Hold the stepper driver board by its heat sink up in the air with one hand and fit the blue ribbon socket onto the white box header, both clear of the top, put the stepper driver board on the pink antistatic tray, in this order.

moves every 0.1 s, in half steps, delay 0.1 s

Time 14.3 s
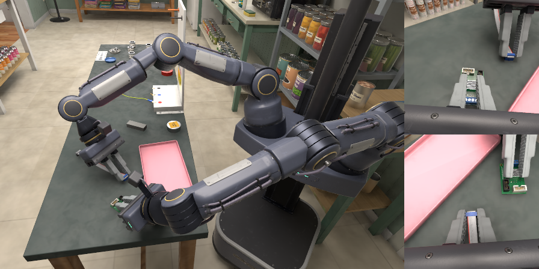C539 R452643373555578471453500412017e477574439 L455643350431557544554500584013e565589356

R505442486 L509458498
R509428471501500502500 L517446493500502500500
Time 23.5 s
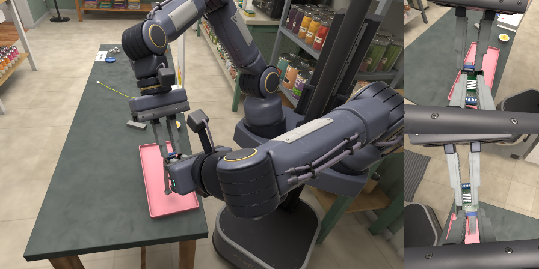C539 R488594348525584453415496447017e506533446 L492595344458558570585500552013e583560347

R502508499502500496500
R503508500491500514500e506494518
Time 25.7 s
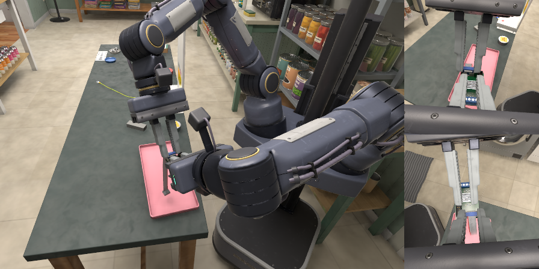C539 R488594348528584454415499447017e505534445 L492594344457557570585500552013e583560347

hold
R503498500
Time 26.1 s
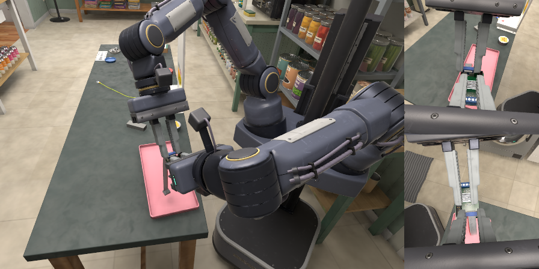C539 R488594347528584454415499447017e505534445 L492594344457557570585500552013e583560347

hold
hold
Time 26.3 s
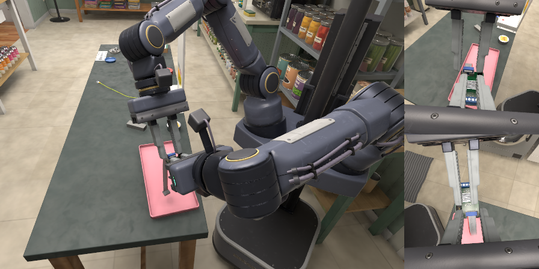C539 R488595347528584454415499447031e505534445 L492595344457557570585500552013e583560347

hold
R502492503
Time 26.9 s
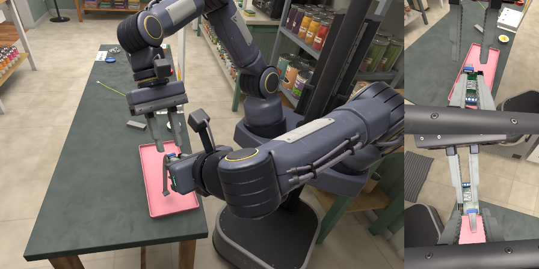C539 R487590349528584454415499447031e506533446 L492595344457557570585500552013e583560347

R487422529 L492498533e490494517
R484422539 L485500558501506502500e486490528
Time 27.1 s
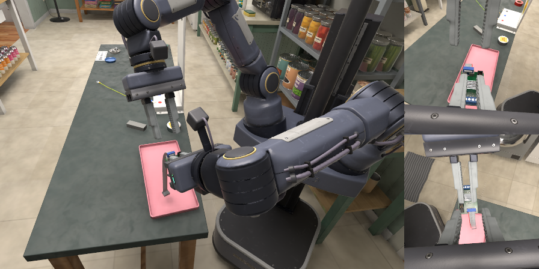C539 R486582352528584454415499447031e507532448 L491595346458556571586500551013e582560347

R481430549 L478500575503508500500
R476440562 L474500589503508500500
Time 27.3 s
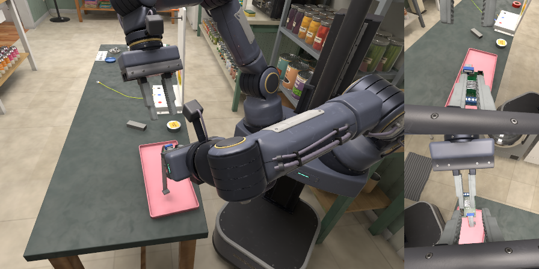C539 R484574356528584454415499447031e509531450 L489595353459556572587500549013e581558350

R472448573 L471500596504510502500
R471454579 L472500597504510502500
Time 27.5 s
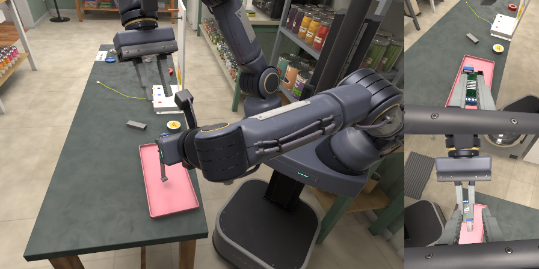C539 R480567364528584454415499447031e510529452 L486595364462555574589499546013e579557354

R472458577 L471504593506510501500
R474462573 L478512578504508502500
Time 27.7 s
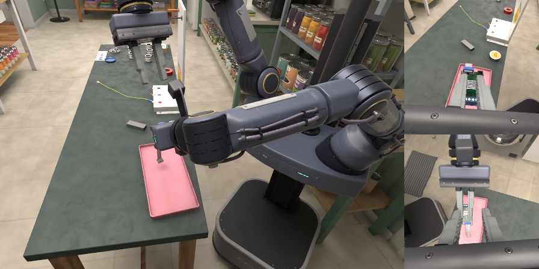C539 R477563372528584453415499447031e512528456 L482595374464554576590499543013e576557358

R479468563 L486528552504506502500
R486476545 L500548520503504500500
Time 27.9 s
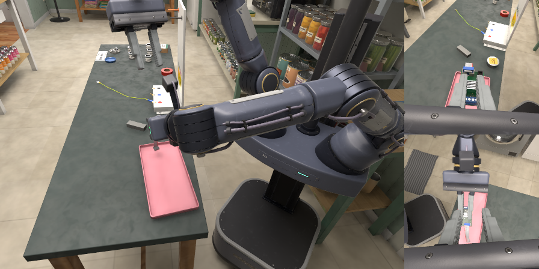C539 R474559380528584453415499447031e514527459 L480598382466553578592499540013e574559361

R493486525 L511566487500502500500
R498492511 L519576461
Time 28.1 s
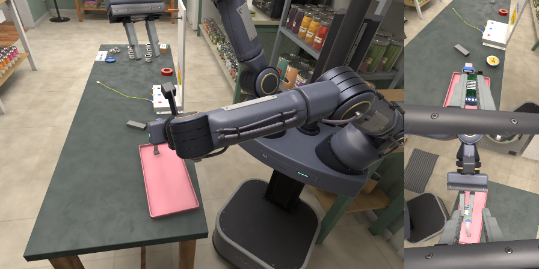C539 R472557384528584453415499447031e514527460 L480604383468552579592498539013e572560361

L524578448
L527578443
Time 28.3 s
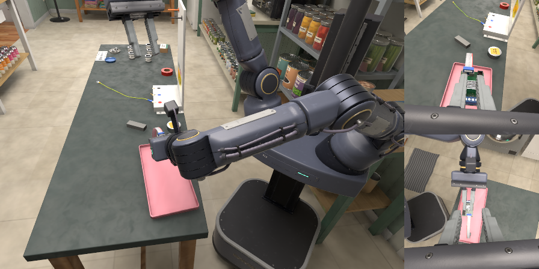C539 R472556385528584454415499447031e514527460 L481612378467552579592499539013e572563359

L528576440
L527574443
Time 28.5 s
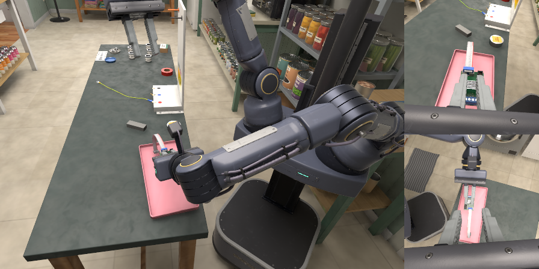C539 R472556385528584454415499447031e514527460 L484621372468552579592499539013e573566355

L525570447
L521566457
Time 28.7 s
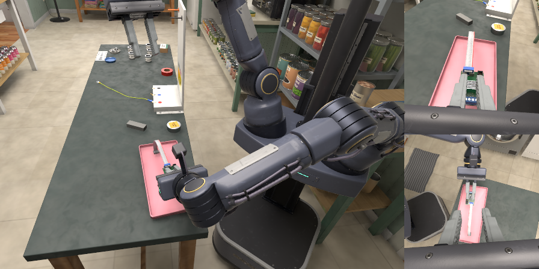C539 R472556385528584454415499447031e514527460 L487629365468552579592499539013e573571351

L515558467
R504498502 L511544477
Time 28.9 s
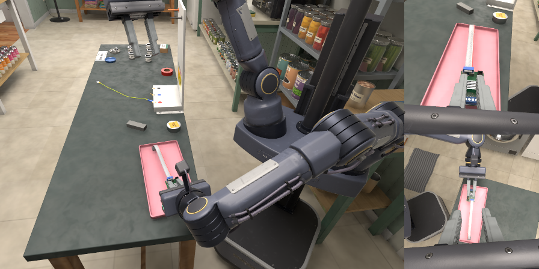C539 R472556385528584454415499447031e514527460 L488636361468552579592499539013e573576348

L509530488
L505516496
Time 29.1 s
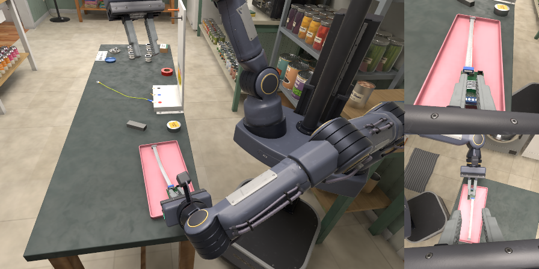C539 R472556385528584454415499447031e514527460 L489641359468552579592499539013e573580346

L503506500
hold
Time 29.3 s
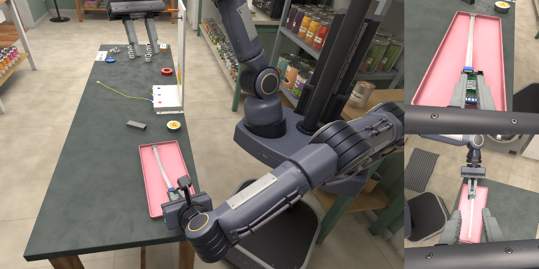C539 R472556385528584454415499447031e514527460 L489642358467552579592499539013e573581346

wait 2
L503498500500500500500
hold
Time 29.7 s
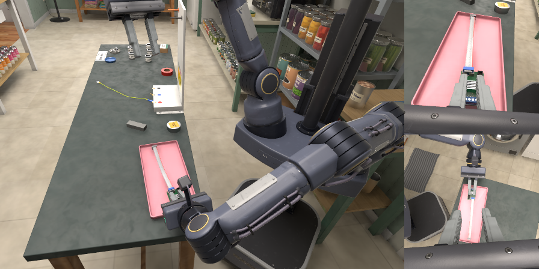C539 R472556385528584454415499447031e514527460 L489642358467551579592499539013e573582346

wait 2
L503498500500500500513
hold
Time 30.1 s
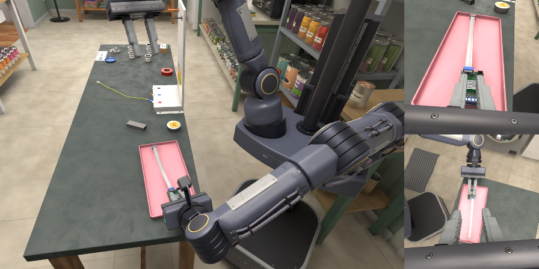C539 R472556385528584454415499447031e514527460 L489642358467551579592499539013e573582346

hold
hold
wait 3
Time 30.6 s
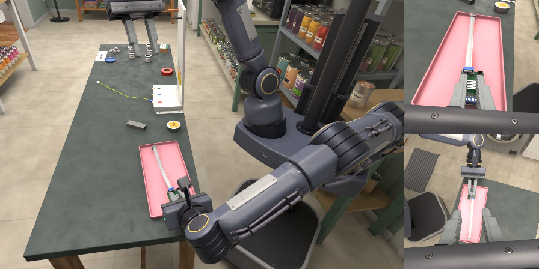C539 R472556385528584454415499447031e514527460 L489642358467551579592499539013e573582346

hold
hold
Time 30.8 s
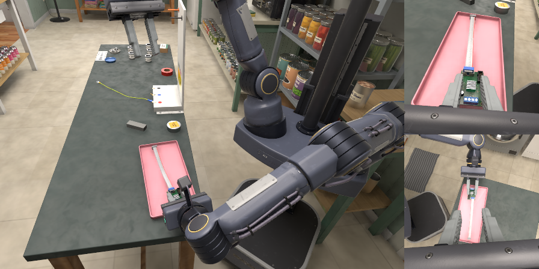C539 R472556385528584454415499447031e514527460 L489642358467551579592499539026e573582346

L503494500
L505488496
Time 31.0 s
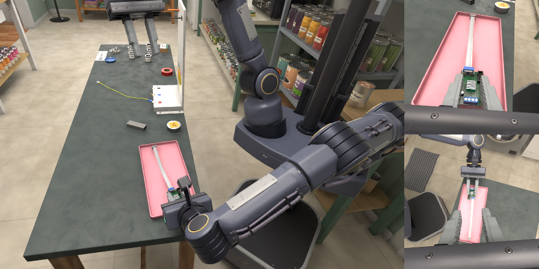C539 R472556385528584454415499447031e514527460 L489642358467551579592499539026e573582346

L507472490
L510454483
